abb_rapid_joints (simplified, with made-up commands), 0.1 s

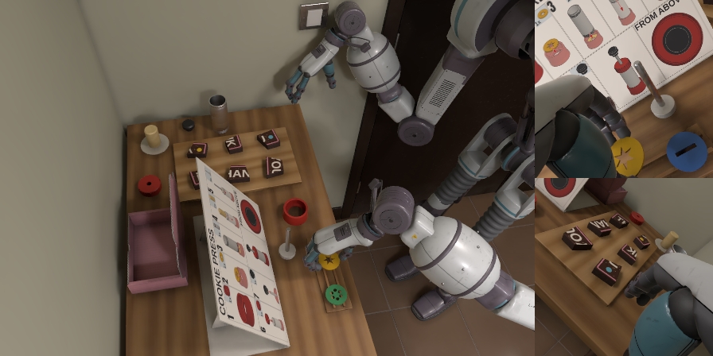R joints 20 3 46 140 28 -115 -28, 404 -445 982, 0 0 -100, 100 0 0, 119, tips 21 -14 152, 30 130 154, 6 130 155. L joints 50 35 -44 118 28 -84 39, 643 81 942, 0 0 -100, -97 25 0, 48, tips 21 -23 153, 30 -92 155, 6 -91 154. Torso joints 525. Base. Camera 1023 520 2022, -26 -55 -80, -90 43 0
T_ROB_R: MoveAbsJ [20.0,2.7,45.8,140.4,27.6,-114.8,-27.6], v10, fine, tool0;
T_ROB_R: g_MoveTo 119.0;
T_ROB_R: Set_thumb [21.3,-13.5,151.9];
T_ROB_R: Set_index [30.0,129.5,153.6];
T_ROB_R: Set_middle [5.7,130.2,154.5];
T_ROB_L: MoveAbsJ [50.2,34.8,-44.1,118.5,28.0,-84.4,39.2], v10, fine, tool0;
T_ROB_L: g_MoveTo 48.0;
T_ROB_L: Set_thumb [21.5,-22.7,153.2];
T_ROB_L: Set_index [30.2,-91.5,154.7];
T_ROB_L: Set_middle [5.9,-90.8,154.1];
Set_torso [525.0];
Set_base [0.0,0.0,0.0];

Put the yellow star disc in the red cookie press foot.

T_ROB_R: MoveAbsJ [20.0,2.7,45.9,140.3,27.6,-114.7,-27.6], v10, fine, tool0;
T_ROB_L: MoveAbsJ [54.9,31.9,-44.5,120.4,28.1,-92.2,42.7], v400, fine, tool0;
T_ROB_L: g_MoveTo 33.3;
T_ROB_L: Set_thumb [22.3,-31.2,152.0];
T_ROB_L: Set_index [29.9,-85.1,153.6];
T_ROB_L: Set_middle [6.0,-88.3,154.1];
